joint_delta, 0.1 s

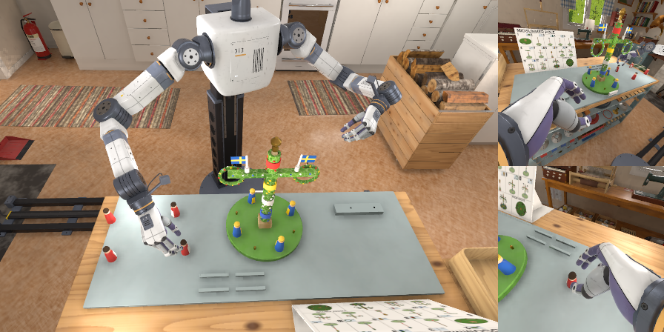R joints 15 64 -16 84 80 -44 23, 580 -466 91, 15 46 -87, 95 -30 0, 38, tips 15 21 125, 24 73 125, 6 73 126, -10 40 66, -21 39 59. L joints 23 50 -10 100 104 -75 0, 493 229 215, -30 -65 -70, -84 53 -13, 36, tips 15 -21 125, 24 -73 125, 6 -72 125, -10 -40 66, -22 -39 59. Torso joints 736. Base. Camera 1055 -495 891, -60 34 -72, 45 89 4

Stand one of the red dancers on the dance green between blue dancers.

R499489495492494508494499t500500500l500500500 L500500500500500500500499t500499500m500500500r500500500l500500500 B500500500
